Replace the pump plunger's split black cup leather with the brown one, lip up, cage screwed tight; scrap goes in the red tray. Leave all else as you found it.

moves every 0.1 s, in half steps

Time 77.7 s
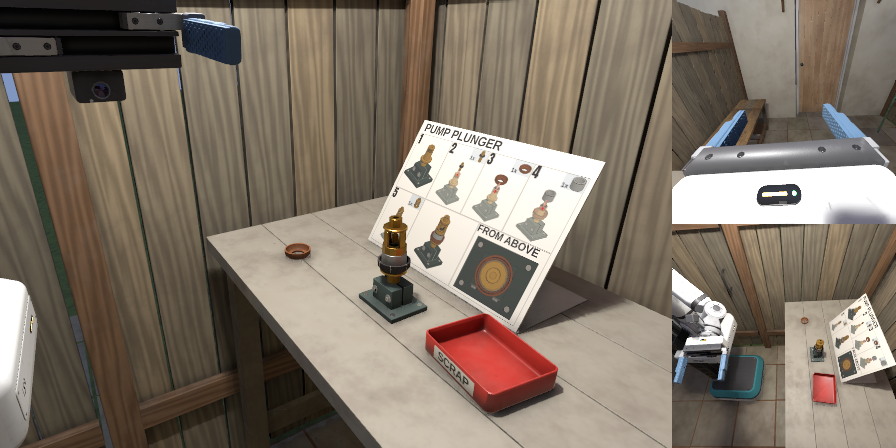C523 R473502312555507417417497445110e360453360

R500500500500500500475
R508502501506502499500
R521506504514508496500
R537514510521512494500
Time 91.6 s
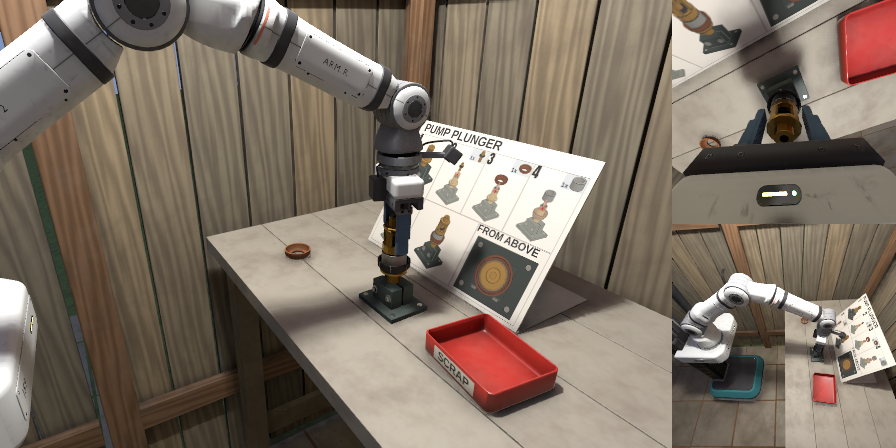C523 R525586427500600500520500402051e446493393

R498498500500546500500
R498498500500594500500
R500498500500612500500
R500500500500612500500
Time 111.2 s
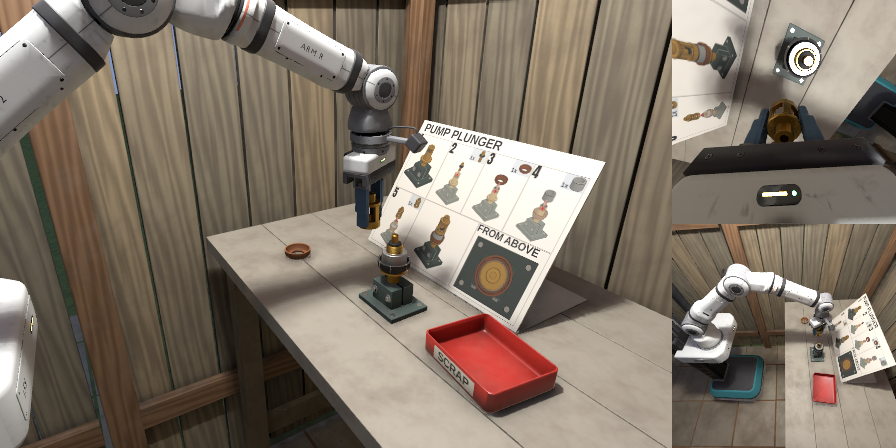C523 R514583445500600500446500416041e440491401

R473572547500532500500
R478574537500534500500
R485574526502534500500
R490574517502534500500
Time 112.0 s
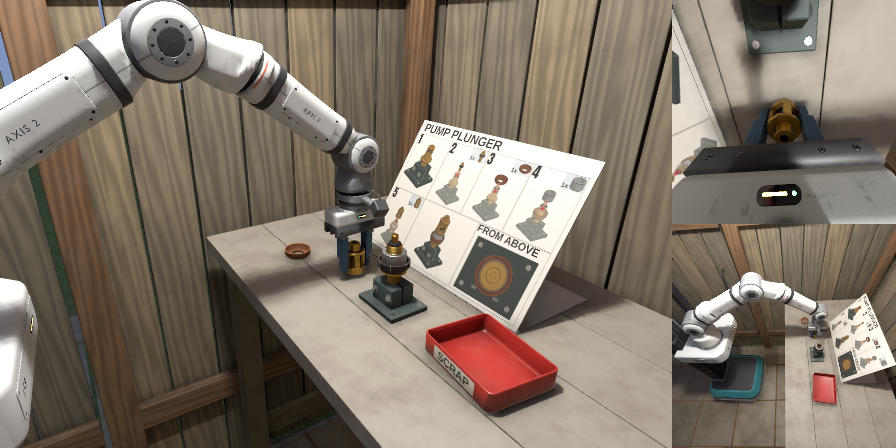C523 R509612455500600500416500446041e444504411

R500512500
hold
hold
R498502500502500500511
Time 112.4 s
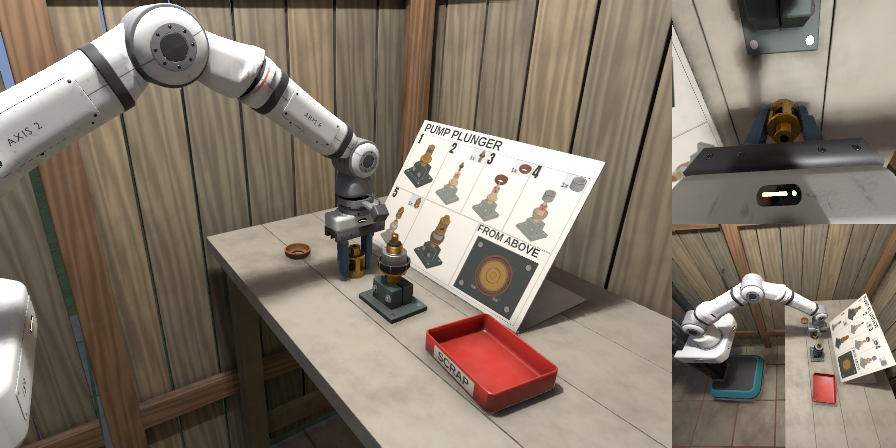C523 R509614455500600500416500446041e445505411

hold
R498502500500500500500
R500502500
hold
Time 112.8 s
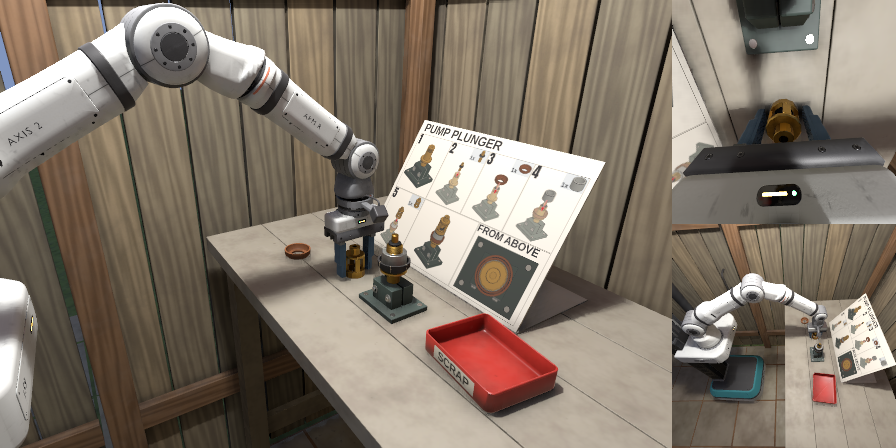C523 R509614455500600500416500446052e445505411

hold
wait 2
R500484500502510498511
R500466500504518496500
R502450498505526493500
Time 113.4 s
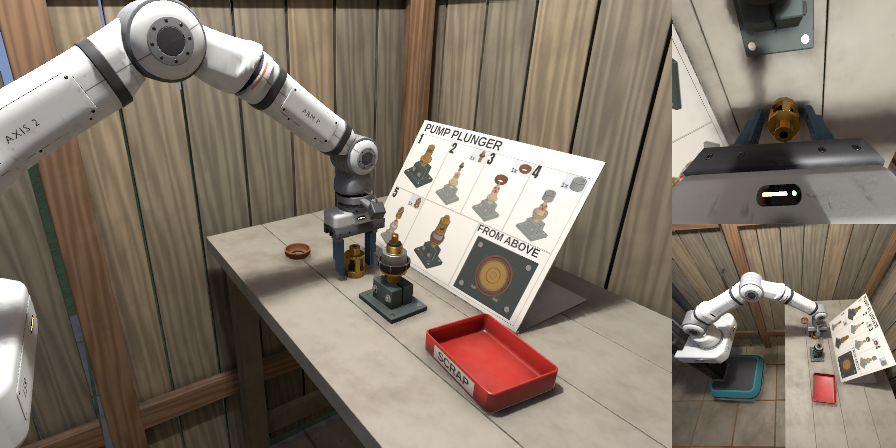C523 R509611455502600501412502452063e443502410

R502444496507532491500
R501444494509534493500
R503444492509534493500
R503446488509534493500
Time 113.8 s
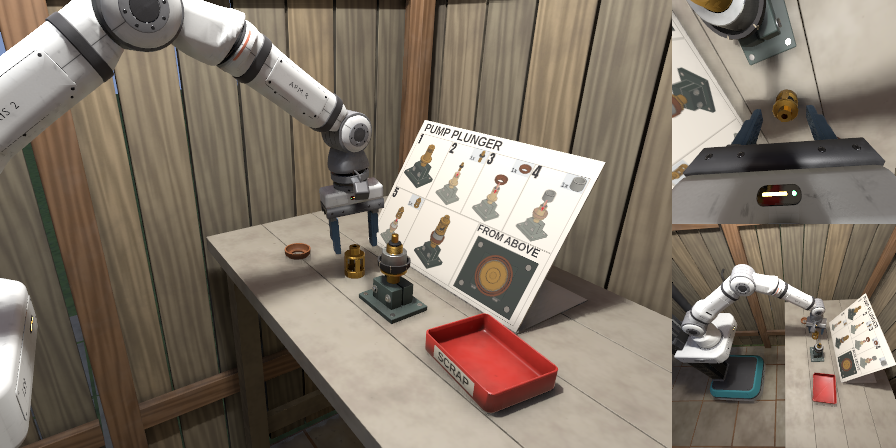C523 R510599454508599506404510475063e439493406

R502450486509534493500
R502452482509534495500
R502456478509534495500
R501458476511534495500
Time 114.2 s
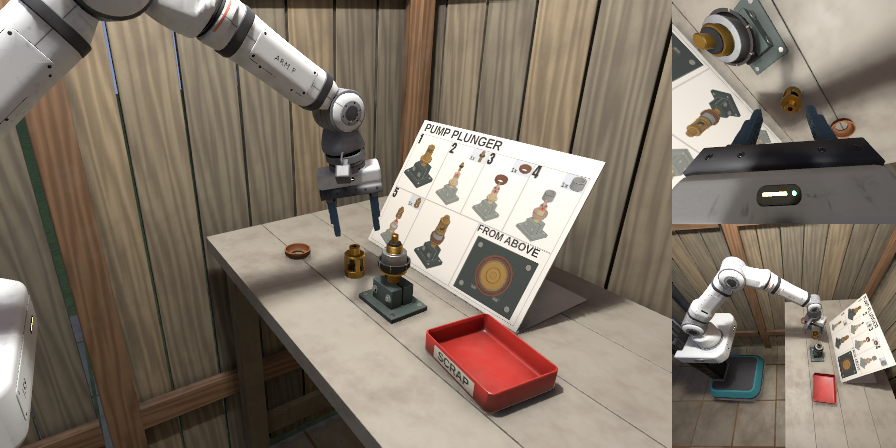C523 R510589450515598510401515502063e434484401

R501460474511534495500
R502464468511534495500
R502468464512534497500
R502472462512534497500
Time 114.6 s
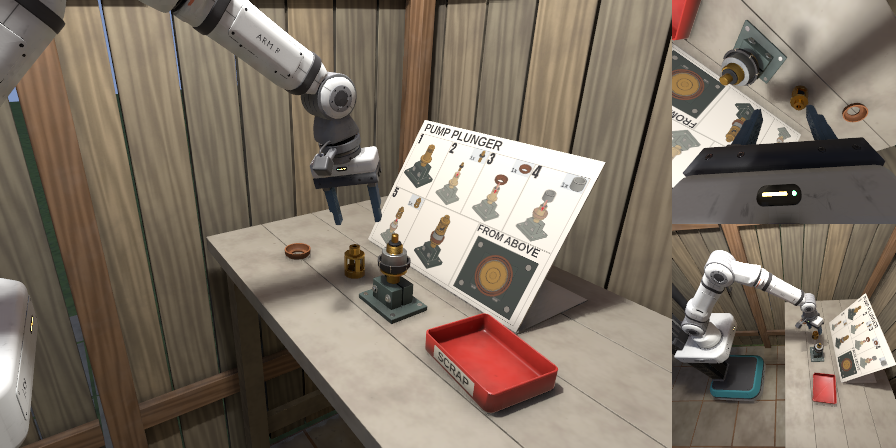C523 R510581443522597514406518528063e429477395

R501476458512534497500
R501478456512534497500
R503480457512534497500
R506484461512534497500
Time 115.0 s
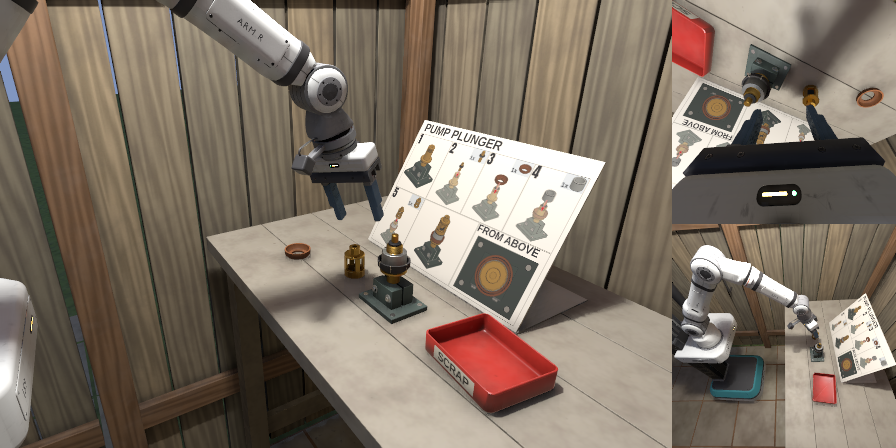C523 R511576434529594516417517553063e424471388

R508488465512532497500
R510492467514532496500
R513496470516534496500
R518500478516534496500
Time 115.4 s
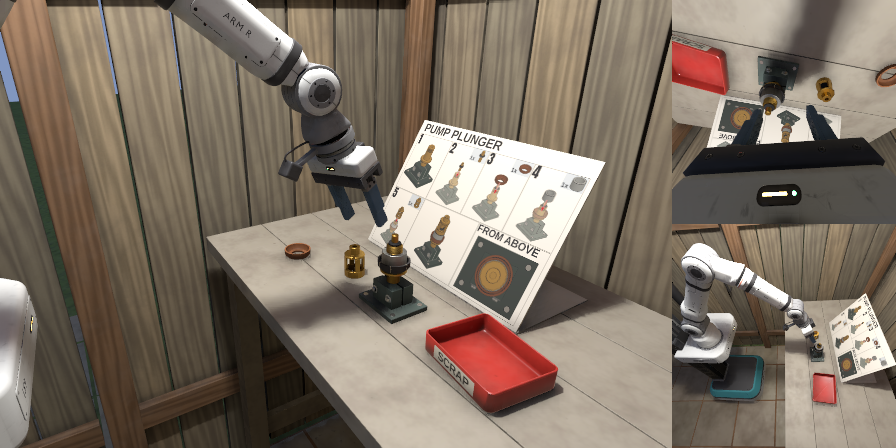C523 R513574427536592518433512573063e422469384

R520506484516532496500
R525514491516530496500
R528520497516530496500
R527520503514524496500
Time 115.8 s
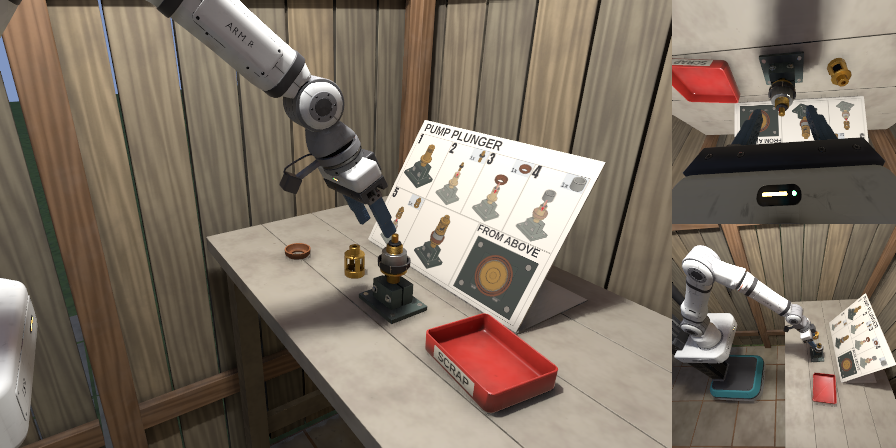C523 R518577425542589519453504588063e424470384

R521518506512516497500
R512510503506510497500
R504502502502504500500
hold
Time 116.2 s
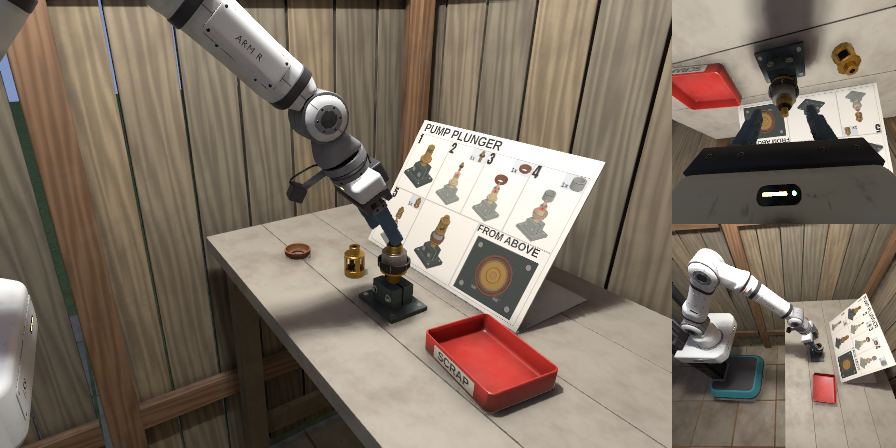C523 R521580426545587520460500592063e427472385

hold
R508516503500500500491
R515532506
R521540508
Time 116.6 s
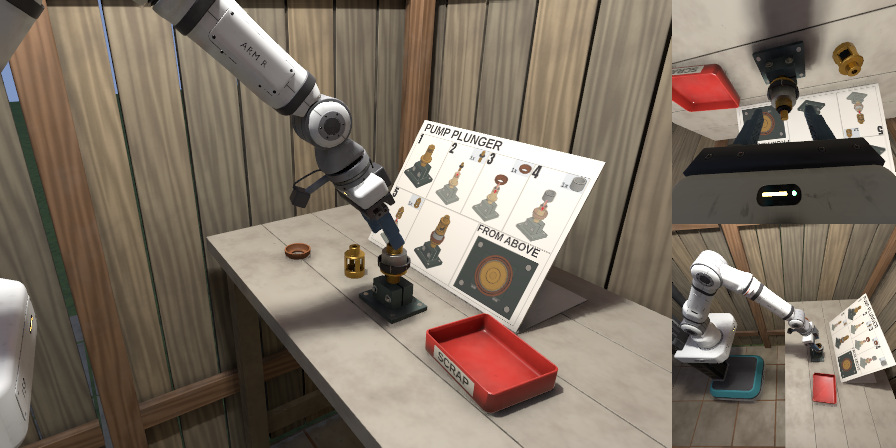C523 R523583426545587520460500592056e429474386

R519538508
R515530508
R511524507
R506512503
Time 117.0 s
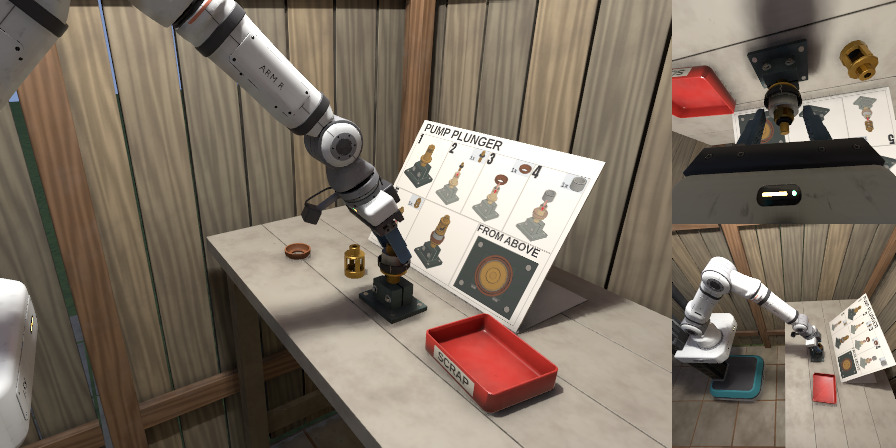C523 R526590428545587520460500592054e435479388

R502504500
hold
R500500500500500500476
R500498500
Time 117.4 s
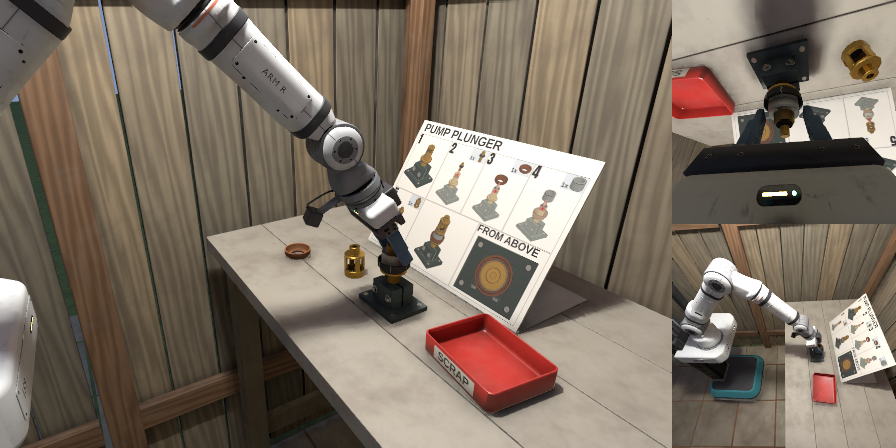C523 R527591428545587520460500592050e435479388

hold
hold
hold
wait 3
R500484500
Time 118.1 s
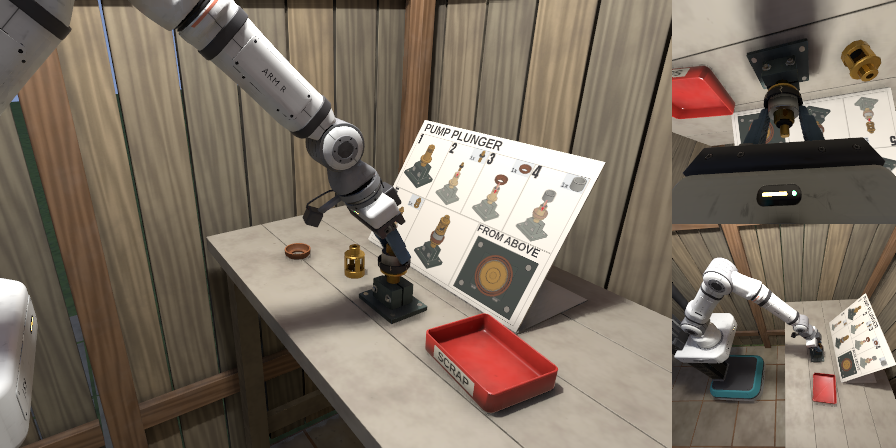C523 R527591428545587520460500592042e435479388

R500466500
R500444500
R498432498
R498432500
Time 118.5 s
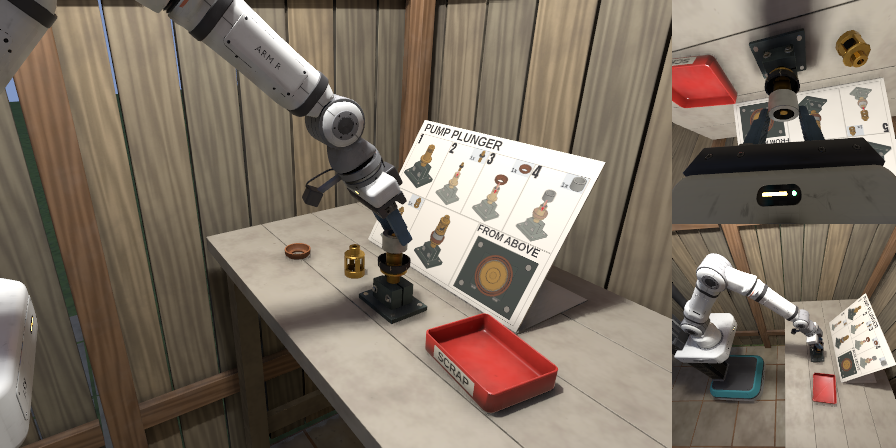C523 R527580428545587520460500592042e431475386

R500444500
R500468500
hold
hold
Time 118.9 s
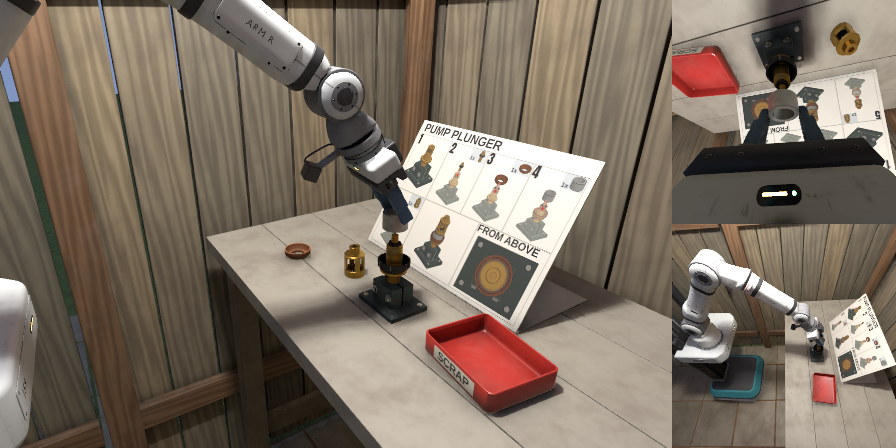C523 R526573428545587520460500592042e428472385

hold
R479496490
R453496479
R434518469
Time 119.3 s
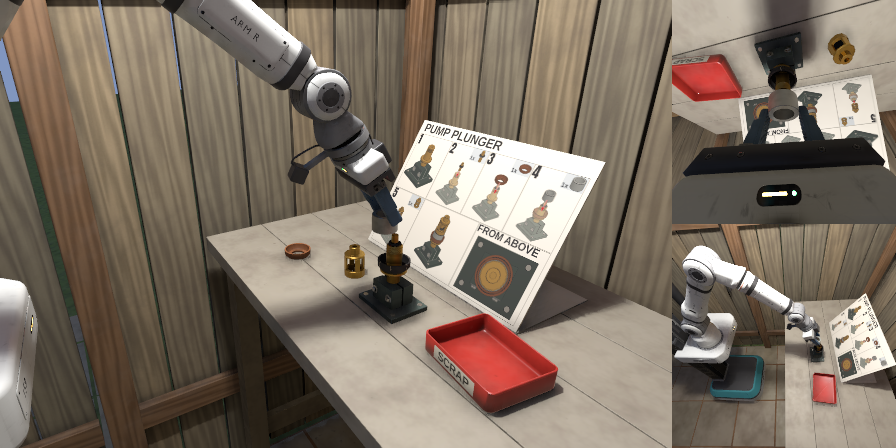C523 R520573425546587520460500592042e424470383

R428550466
R432574467
R438582471
R449588475
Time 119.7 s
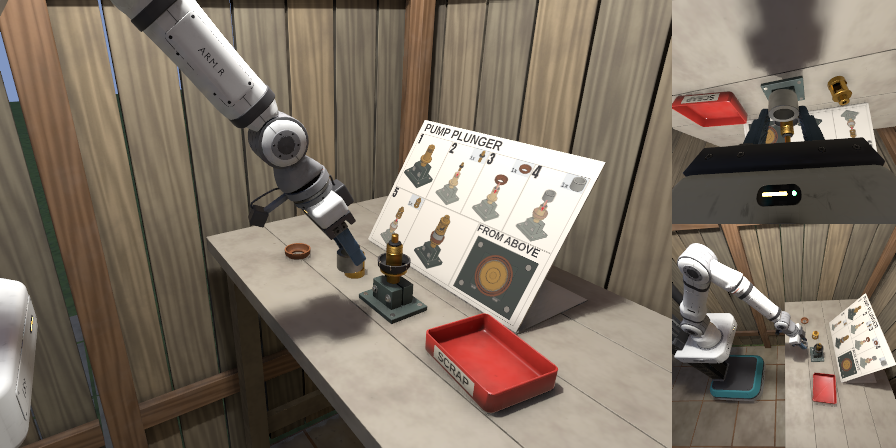C523 R506589419545587520460500592042e422468382

R464594482
R483592490
R496580498
R502558500
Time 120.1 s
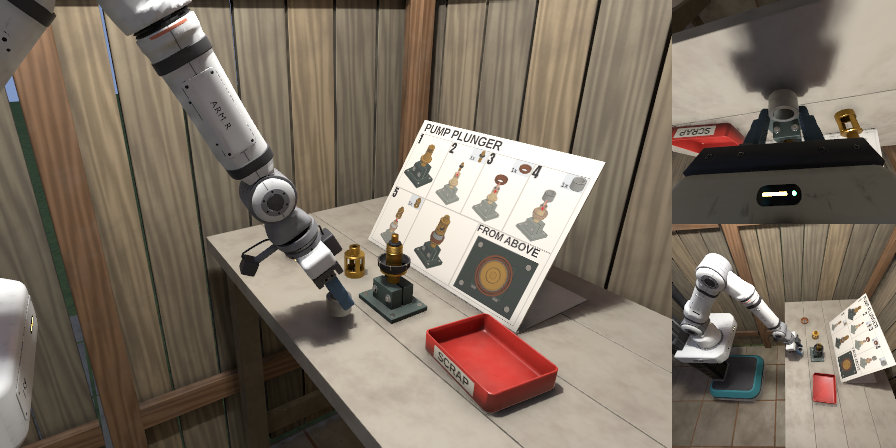C523 R502606417545587520460500592042e431475386

R502534500
R500514500
hold
hold
R498504500500500500510
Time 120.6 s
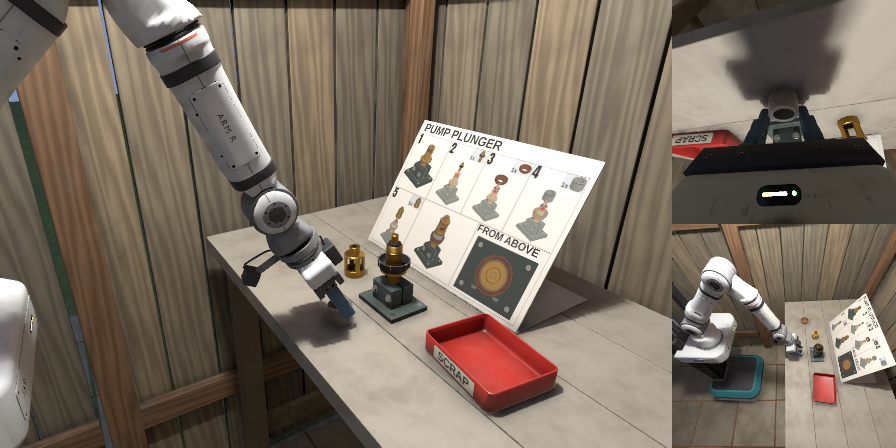C523 R503610417545587520460500592042e434478388

hold
hold
hold
hold
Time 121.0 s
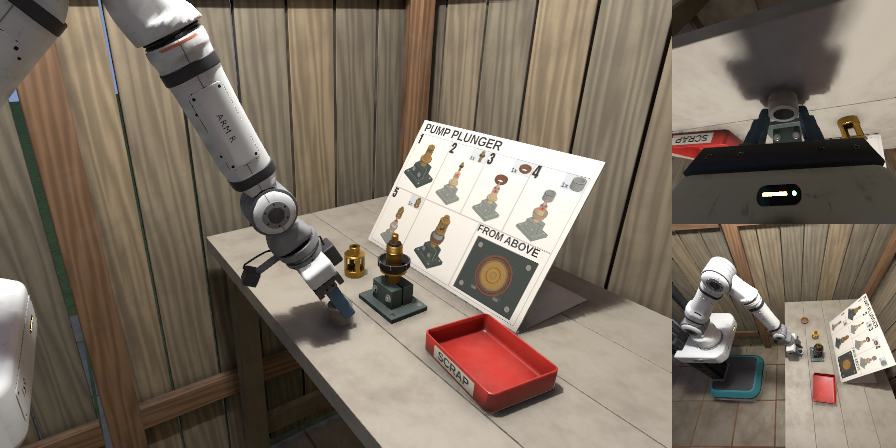C523 R503610417546587520460500592043e434478388

hold
hold
hold
R500498500
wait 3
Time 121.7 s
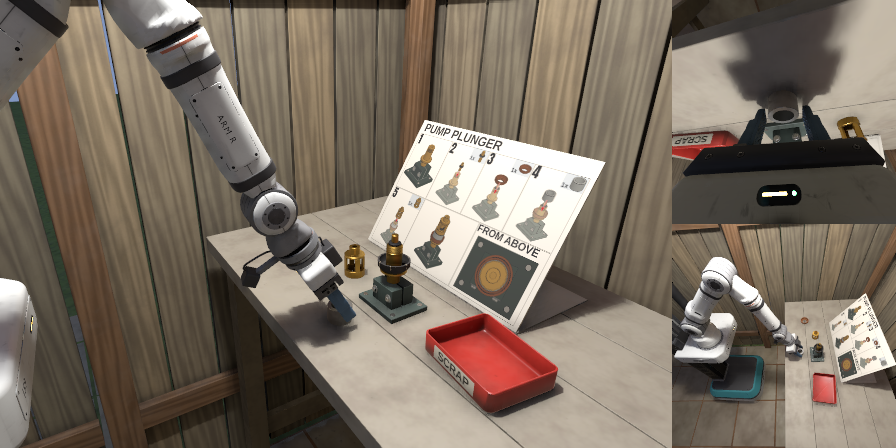C523 R503611417545587520460500592052e434479388

R504476502500500500525
R508450503
R517428508
R528418513
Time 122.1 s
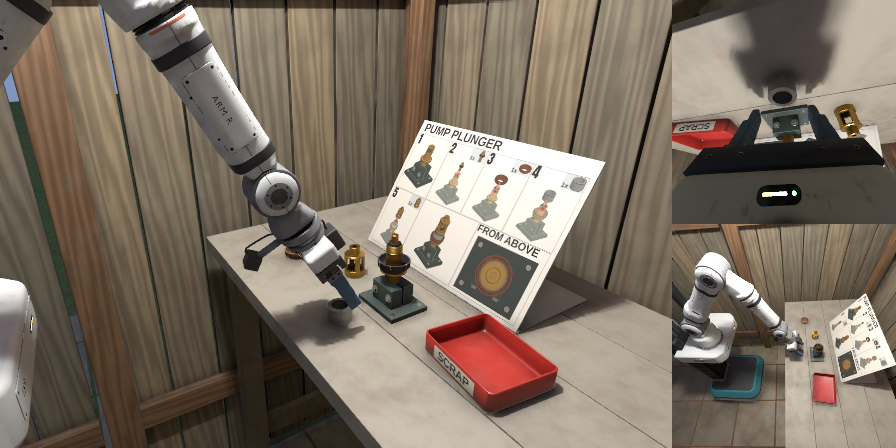C523 R505602418546587520460500592073e430474386

R540414520500500498500
R547418521
R553426524
R555438526
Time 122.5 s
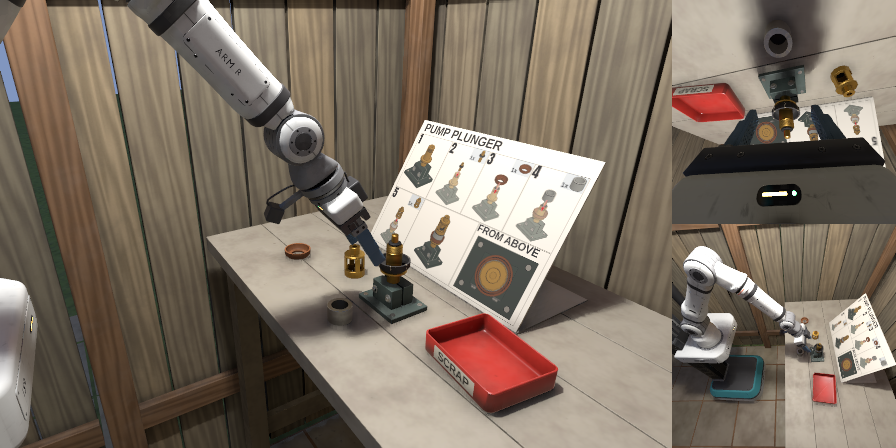C523 R514584423546586520460500592077e425470384

R543480521
R523518511502500498500
R511522505
hold
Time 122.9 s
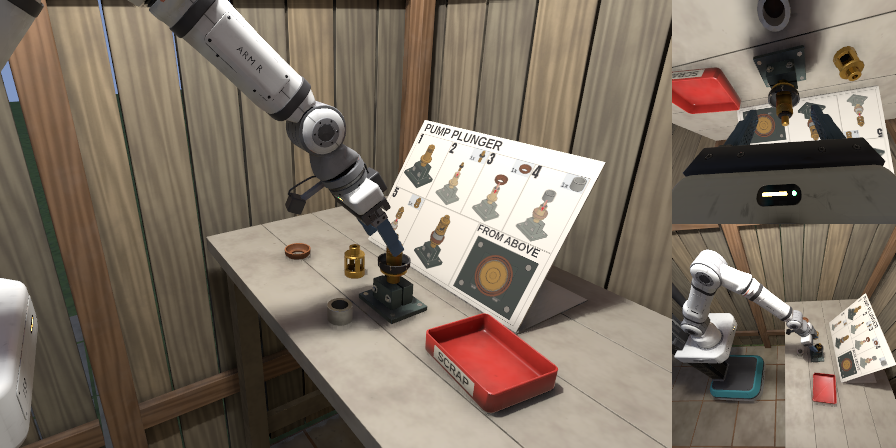C523 R521584425547586520460500592077e428473385

hold
hold
R508516503500500500491
R515532508
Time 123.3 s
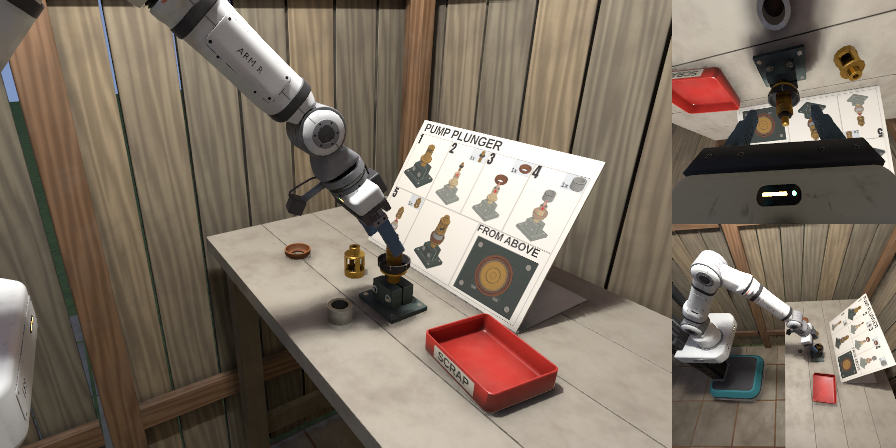C523 R521585426547586520460500592077e429474386

R519540510
R519538510
R517530506
R513524505
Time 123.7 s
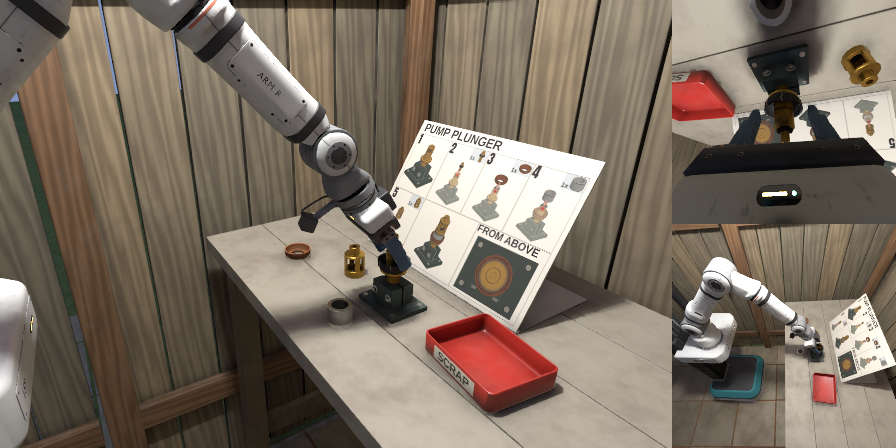C523 R525593428547586520460500592068e435479388

R506512503
hold
hold
R500500498500500500476
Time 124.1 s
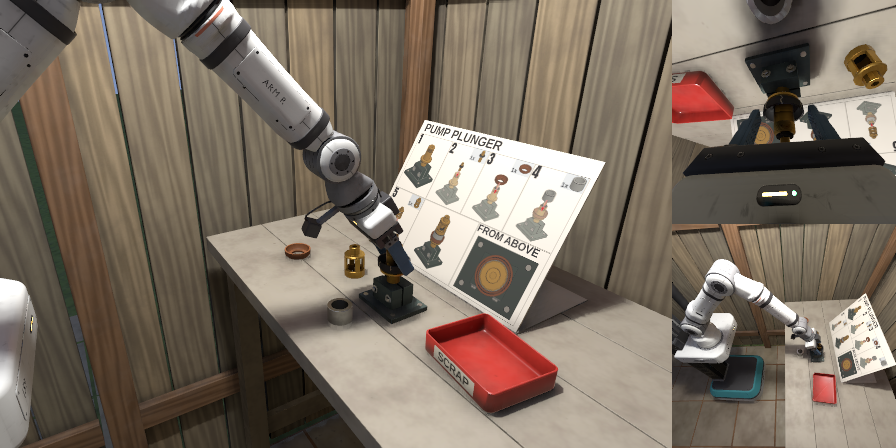C523 R526594428547586520460500592068e436481389

R500500500
hold
hold
hold
hold
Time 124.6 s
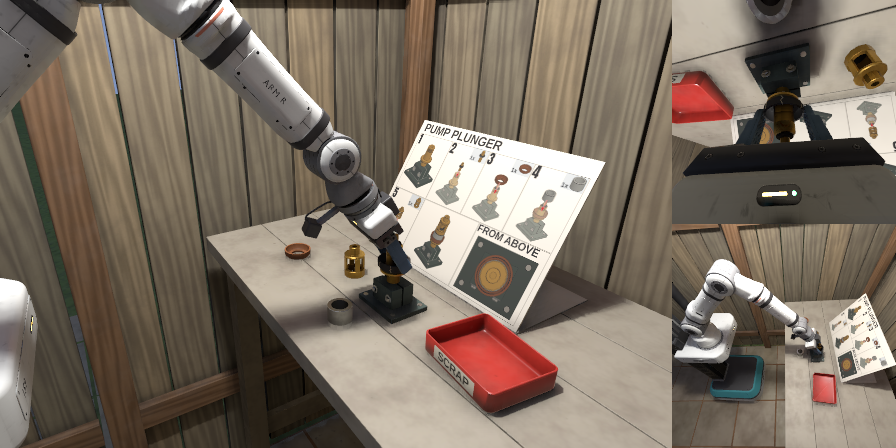C523 R526594428547586520460500592055e436481389

R500482498
R500462498
R498442500
R500430500
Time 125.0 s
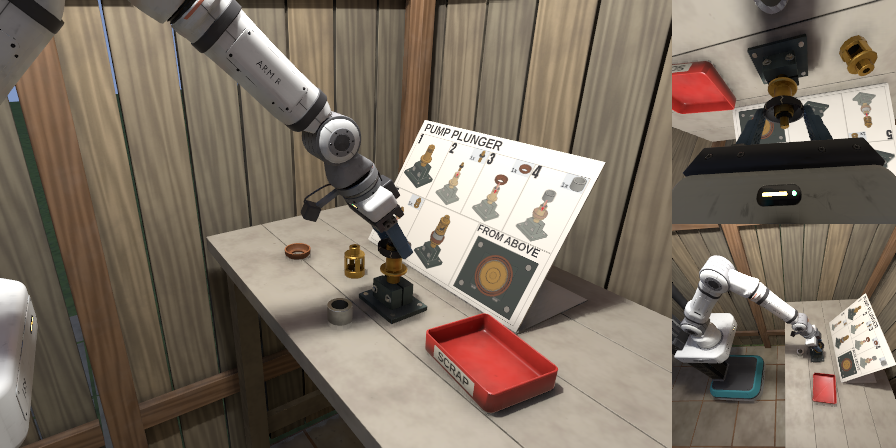C523 R526585428547586520460500592055e433477387

R500432500
R500444500
R500468500
R500488500
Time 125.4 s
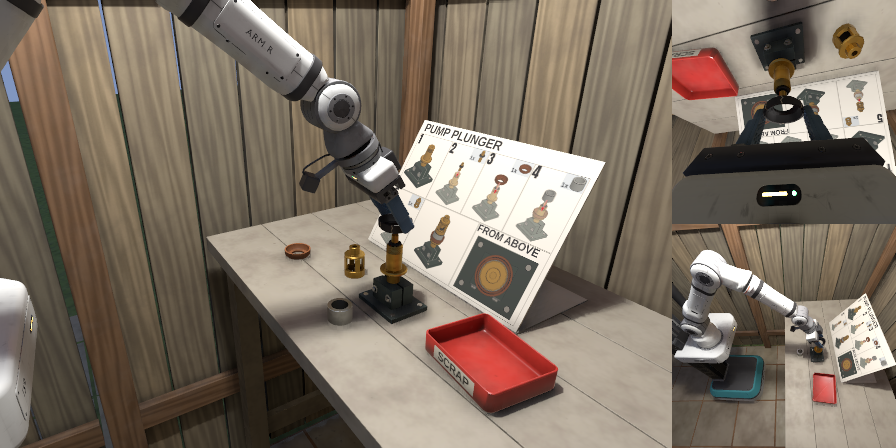C523 R526576428547586520460500592055e428473385

hold
hold
R507482489
R517468476500504500500
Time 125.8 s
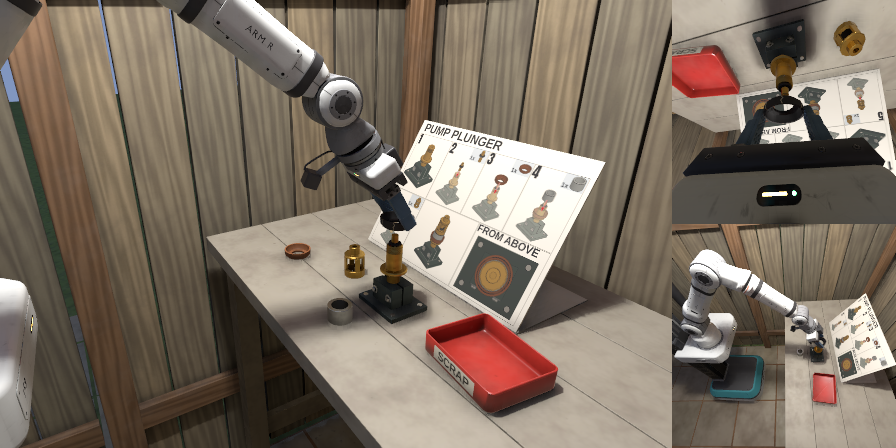C523 R527573426547586520461500592055e428473385

R535478452500510500500
R549500432500514500500
R558520423500516500500
R558528423500516500500
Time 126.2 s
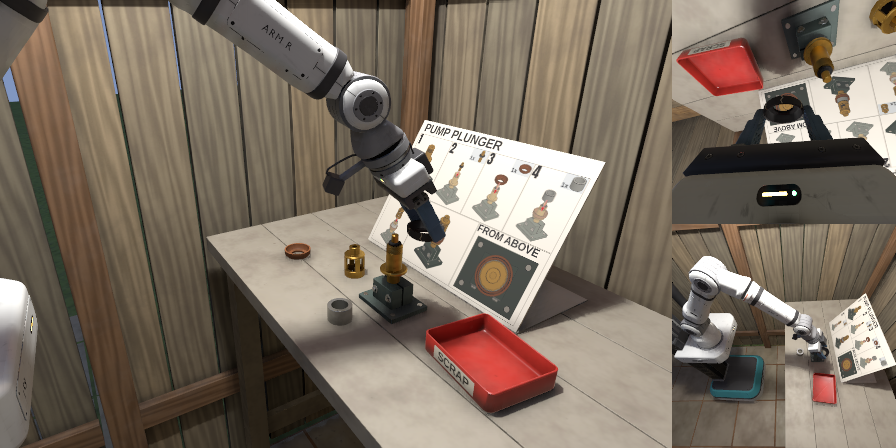C523 R538574412548586515470500595055e432474380

R554536426500514500500
R552540426500514498500
R552542428500514498500
R549546430500512500500
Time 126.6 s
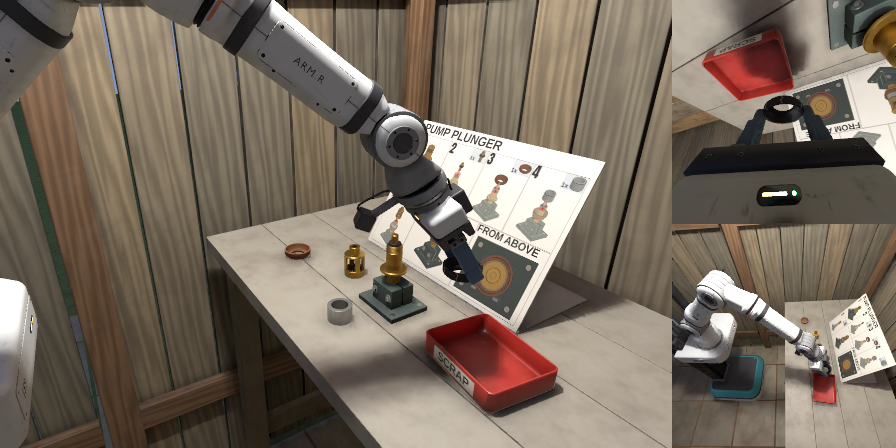C523 R549583396550586511480500598055e441481375

R545556437498512500500
R540562443498510498500
R528556463500506498500
R514544480500504500500
